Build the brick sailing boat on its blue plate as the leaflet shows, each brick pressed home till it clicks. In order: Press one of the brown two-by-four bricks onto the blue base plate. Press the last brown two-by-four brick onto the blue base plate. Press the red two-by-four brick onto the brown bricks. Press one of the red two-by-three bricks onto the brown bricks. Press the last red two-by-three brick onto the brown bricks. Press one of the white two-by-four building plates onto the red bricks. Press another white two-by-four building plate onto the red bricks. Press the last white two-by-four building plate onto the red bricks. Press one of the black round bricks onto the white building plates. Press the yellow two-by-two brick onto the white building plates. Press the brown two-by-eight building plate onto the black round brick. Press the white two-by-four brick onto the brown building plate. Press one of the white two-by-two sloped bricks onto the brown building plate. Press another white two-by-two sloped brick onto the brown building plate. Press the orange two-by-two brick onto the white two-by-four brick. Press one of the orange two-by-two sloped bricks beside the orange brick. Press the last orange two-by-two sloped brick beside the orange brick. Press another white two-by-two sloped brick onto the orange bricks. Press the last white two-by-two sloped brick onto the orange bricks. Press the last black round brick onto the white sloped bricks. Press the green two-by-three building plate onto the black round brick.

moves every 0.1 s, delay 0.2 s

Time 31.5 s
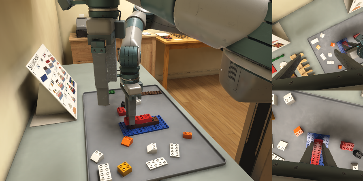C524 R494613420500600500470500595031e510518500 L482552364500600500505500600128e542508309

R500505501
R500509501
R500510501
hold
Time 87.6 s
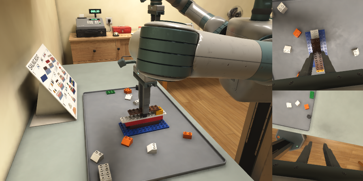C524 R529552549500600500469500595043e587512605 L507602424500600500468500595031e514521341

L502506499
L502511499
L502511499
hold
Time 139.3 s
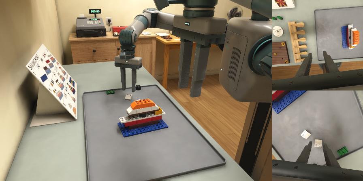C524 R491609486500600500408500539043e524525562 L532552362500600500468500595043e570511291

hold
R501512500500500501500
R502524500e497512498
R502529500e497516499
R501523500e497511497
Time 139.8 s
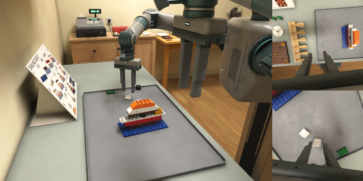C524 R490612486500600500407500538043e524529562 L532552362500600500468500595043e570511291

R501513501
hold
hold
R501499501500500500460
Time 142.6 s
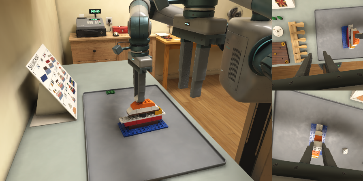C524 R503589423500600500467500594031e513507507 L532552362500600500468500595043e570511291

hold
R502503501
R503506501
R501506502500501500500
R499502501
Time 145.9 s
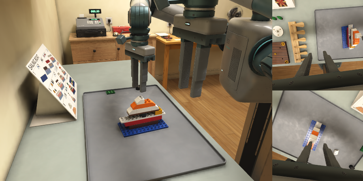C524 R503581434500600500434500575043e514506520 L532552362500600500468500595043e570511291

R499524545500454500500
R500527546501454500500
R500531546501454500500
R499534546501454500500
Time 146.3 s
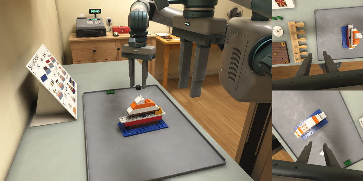C524 R502588449500600499404500530043e515515536 L532552362500600500468500595043e570511291

R499537545500454500500e509530540
R499539543500456500500
R500536535500465500500
R500530524500476500500
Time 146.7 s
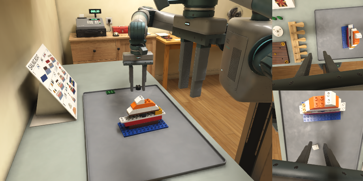C524 R502600465500600500403500475043e518526550 L532552362500600500468500595043e570511291

R501518513500487500500
hold
R500501502
hold
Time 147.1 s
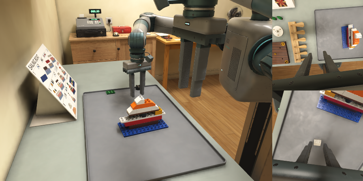C524 R502610473500600500414500450043e520531555 L532552362500600500468500595043e570511291

hold
R501512501
R501524501500499501500
R501530501
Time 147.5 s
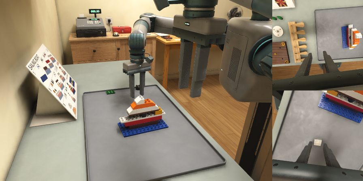C524 R502611473500600500414500449043e520532555 L532552362500600500468500595043e570511291

R501524500
R501514500500500500500
hold
hold
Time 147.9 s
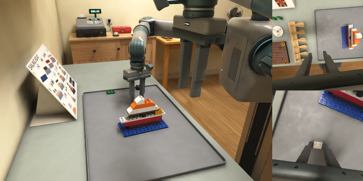C524 R502619473500600500415500448043e519537555 L532552362500600500468500595043e570511291

R501499501500500500460
R501499501500500500460
R500499501500500500460
R500499501500500500490
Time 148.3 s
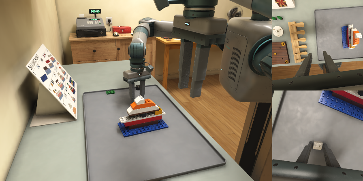C524 R502620473500600500415500448031e519538555 L532552362500600500468500595043e570511291

R501499501500500500490
R501499501500500500490
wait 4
R503487492500509501500
R505475483500519501500e494484486
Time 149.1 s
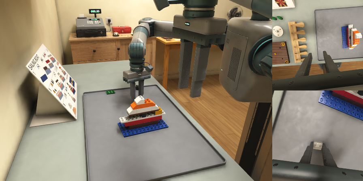C524 R501620473500600500415500448031e519538555 L532552362500600500468500595043e570511291

R508462472500531500500e491473476
R510457465500539500500
R510455461500543500500
R510456460500545500500
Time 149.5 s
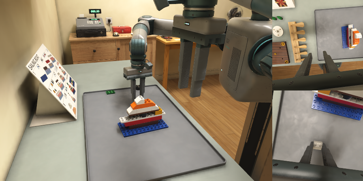C524 R502614468499600500407499465031e517533551 L532552362500600500468500595043e570511291

R510458460499545500500
R511460460499545500500
R511462460499545500500
R511464460499545500500e499468460
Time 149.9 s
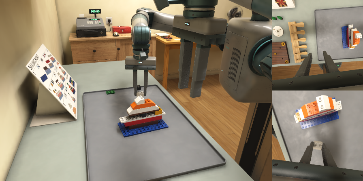C524 R505599454500600501401500516031e514523538 L532552362500600500468500595043e570511291

R511468460499545500500
R511474460500545500500
R510487462500544500500
R509501465500540500500
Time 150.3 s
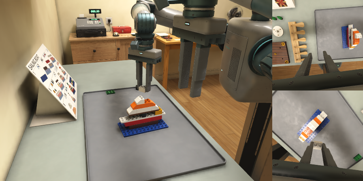C524 R508586440500600500424500565031e513511524 L532552362500600500468500595043e570511291

R507515475499529500500
R504521487499516500500
R502517496
hold
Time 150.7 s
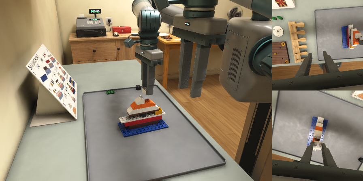C524 R511585427500600501462499593031e513507511 L532552362500600500468500595043e570511291

hold
R502500501
hold
R501500501
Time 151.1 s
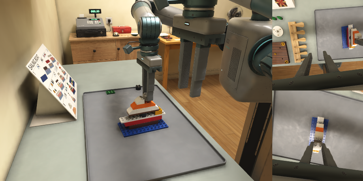C524 R511589426500600500467500594031e512509510 L532552362500600500468500595043e570511291

R499503499
R497506497
hold
R498502500
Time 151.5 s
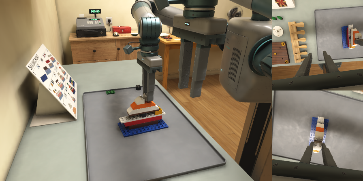C524 R511590426500600500467500594031e512509510 L532552362500600500468500595043e570511291

R499501502
R499501504
hold
R501502502
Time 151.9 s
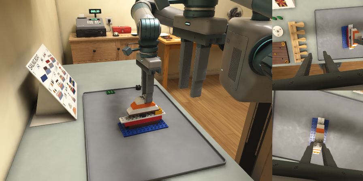C524 R511590425500600500467500594031e512510509 L532552362500600500468500595043e570511291

R502505501
R502509501
R502509501
R502507501500500500500
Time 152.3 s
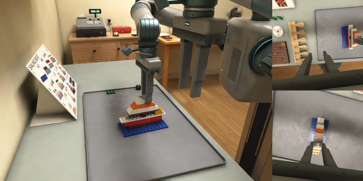C524 R510591426500600500467500594031e512510510 L532552362500600500468500595043e570511291

hold
hold
R502503501
R502500501500500500512
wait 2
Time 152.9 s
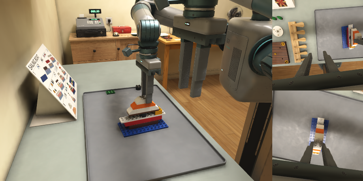C524 R510591426500600500467500594031e512511510 L532552362500600500468500595043e570511291

R501498501
R501495501
R501482503
R500468508
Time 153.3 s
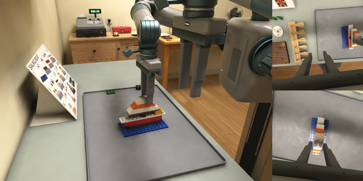C524 R511592426500600500467500594043e512511510 L532552362500600500468500595043e570511291

R499462524500501500500
R498466542500502500500e511479540
R496481558500503500500e511489554
R495495565500503500500
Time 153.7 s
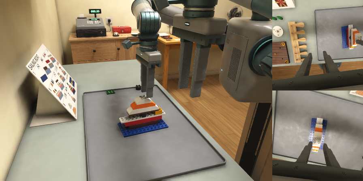C524 R510582430500600500468500595043e514504517 L532552362500600500468500595043e570511291

R495507567500503500500
R495514566501503500500
R496519565501503500500
R496521564501503499500
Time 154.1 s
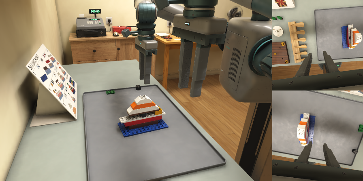C524 R509580449499600499471500596043e518504533 L532552362500600500468500595043e570511291

R496524563500503500500
R496526563500503500500e522520553
R496527562500503500500
R496527562501503500500
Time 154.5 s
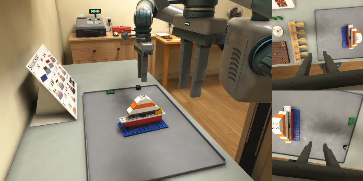C524 R507587471500600500474500597043e524511554 L532552362500600500468500595043e570511291

R496528561501503500500
R495529561501503500500
R495530560500503500500
R496530557e532521538
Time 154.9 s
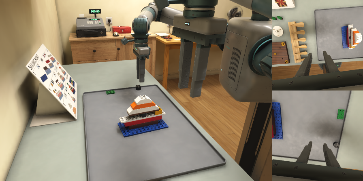C524 R506598495500600500478500598043e536521576 L532552362500600500468500595043e570511291

R497525548500502500500
R498519537
R499511522501501501500
hold
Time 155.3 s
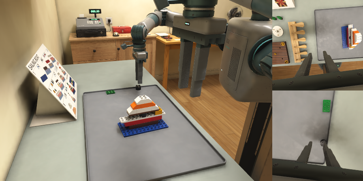C524 R505607512500600499480501598043e545526586 L532552362500600500468500595043e570511291

hold
hold
hold
hold
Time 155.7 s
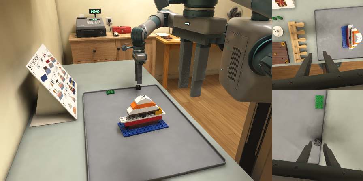C524 R504610517500600500481500598043e548528589 L532552362500600500468500595043e570511291

hold
R500499499
hold
hold
hold
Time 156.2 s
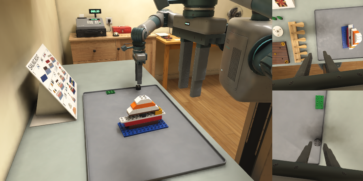C524 R504610517499600500481500598043e548528589 L532552362500600500468500595043e570511291

hold
R501507500
R501514500
R501517501
R501514501
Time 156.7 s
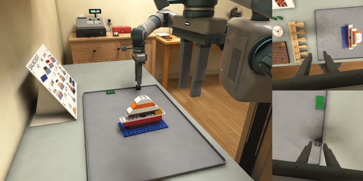C524 R504611517499600500481500598043e548528589 L532552362500600500468500595043e570511291

R501511501
R501510500
R501507500
hold
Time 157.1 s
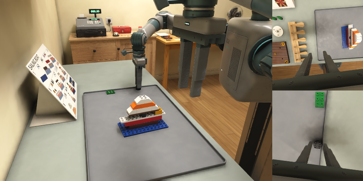C524 R504616517500600500481500598043e547531589 L532552362500600500468500595043e570511291

hold
R501499500500500500460
R501499500500500500460
R501499500500500500469
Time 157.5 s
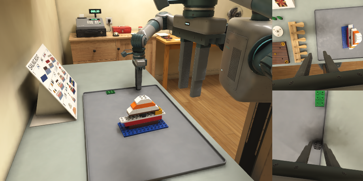C524 R504618517500600500481500598031e547532588 L532552362500600500468500595043e570511291

hold
R501497499
R501484494
R501470487e493482491
R502460472500499500500
R503458459500498500500
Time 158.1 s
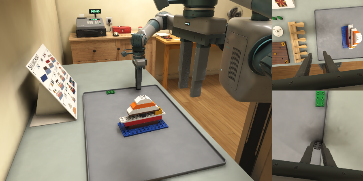C524 R504617517500600500481500598030e546532588 L532552362500600500468500595043e570511291

R504462448500497499500
R504466443500497499500
R504469440e467476454
R504471439499498500500e469477451
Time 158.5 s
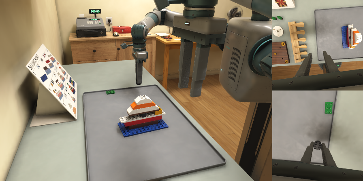C524 R504603504499600500479500598030e540523581 L532552362500600500468500595043e570511291

R504474438499497500500e471477449
R504476438499497500500
R504477437499497500500
R504479437500497500500
